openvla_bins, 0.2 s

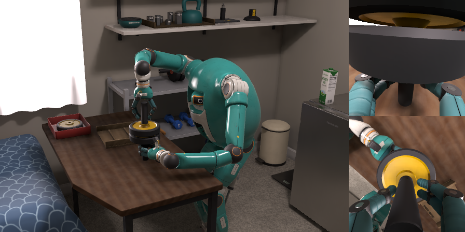R -145 -1 1893, 0 94 35, -98 -7 18, 37, tips 0 -28 146, 12 27 147, -12 27 147. L -141 152 1944, -54 -21 81, 84 -19 51, 25, tips 0 22 145, 12 -21 147, -12 -21 146. Base. Camera 893, 1 -94 -35

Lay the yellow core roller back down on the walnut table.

128 128 128 127 51 98 52 128 133 128 128 123 128 128 124 128 128 128 128 128 128 128 21 128 128 128 128 128 128 128 128 128 128 128 128
